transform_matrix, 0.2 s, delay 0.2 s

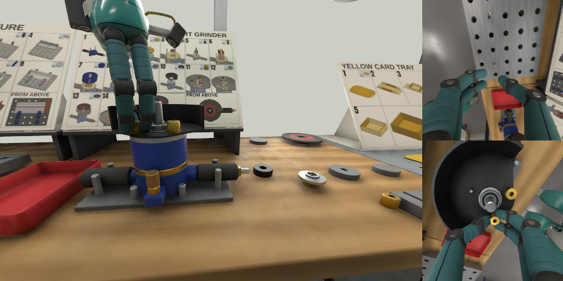R 406 73 120, -5 -2 -100, -86 -51 5, 4, tips 0 -11 145, 12 12 146, -12 9 146. L 372 453 195, 0 0 -100, 98 -17 0, 19, tips 0 19 145, 12 -18 146, -12 -18 147. Base. Head -6 16. Camera 190 -10 150, 96 -10 -27, -11 -99 0
right matrix: 0.510 -0.859 -0.045 0.406 -0.860 -0.509 -0.023 0.073 -0.003 0.051 -0.999 0.120; gripper: 0.004; thumb: 0.000 -0.011 0.145; index: 0.012 0.012 0.146; middle: -0.012 0.009 0.146
left matrix: 0.173 0.985 0.004 0.372 0.985 -0.173 0.000 0.453 0.001 0.004 -1.000 0.195; gripper: 0.019; thumb: 0.000 0.019 0.145; index: 0.012 -0.018 0.146; middle: -0.012 -0.018 0.147
base: 0.000 0.000 0.000
head: -0.107 0.276

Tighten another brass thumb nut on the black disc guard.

right matrix: 0.102 -0.993 -0.057 0.407 -0.995 -0.101 -0.008 0.071 0.002 0.058 -0.998 0.118; gripper: 0.000; thumb: 0.000 0.014 0.130; index: 0.012 -0.008 0.137; middle: -0.012 -0.009 0.137
left matrix: 0.173 0.985 0.004 0.372 0.985 -0.173 0.001 0.452 0.001 0.003 -1.000 0.195; thumb: 0.000 0.020 0.145; index: 0.012 -0.019 0.146
